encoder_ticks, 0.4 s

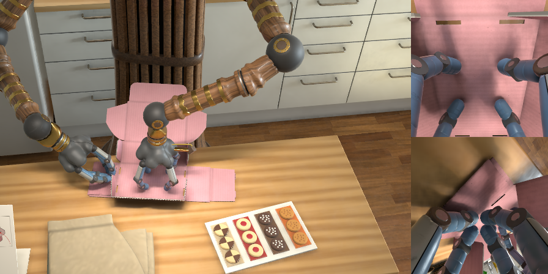R joints 67 47 -105 97 85 -61 -66, 575 -93 881, -2 70 -72, -2 72 70, 12, tips 0 -16 179, 16 0 179, 0 15 179, -16 0 179. L joints 31 77 -120 103 68 -65 -53, 568 70 871, 0 -1 -100, 69 72 -1, 77, tips 0 48 179, 48 0 179, 0 -49 179, -48 0 179. Torso joints 489. Base. Camera 1837 226 2365, -70 0 -71, -5 100 5
2813,2584,854,3156,3017,1356,1299,12,0,-16,179,16,0,179,0,15,179,-16,0,179,2396,2918,684,3217,2826,1311,1441,77,0,48,179,48,0,179,0,-49,179,-48,0,179,489,0,0,2048

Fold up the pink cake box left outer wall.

2859,2592,868,3149,3069,1322,1237,16,0,-20,181,16,0,179,0,16,179,-16,0,179,2390,2909,674,3206,2814,1316,1445,83,0,50,180,50,-1,180,-2,-52,181,-52,-4,181,488,0,0,2048
